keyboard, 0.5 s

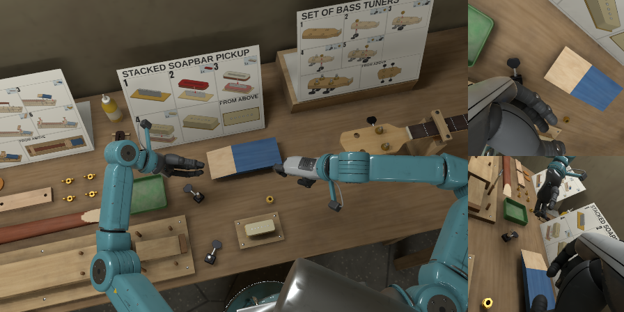R 152 1047 342, -6 100 2, -91 -6 42, 17, tips 17 25 106, 17 70 108, 7 44 74. L -101 1074 386, 99 12 -2, 12 -99 0, 22, tips 15 -28 125, 24 -65 125, 7 -65 125. Base. Camera 1273, 0 93 36, 100 0 0

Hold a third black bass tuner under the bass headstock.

R> z68 thumb -1 -36 16 index 3 33 17 middle -1 51 51 L> x1
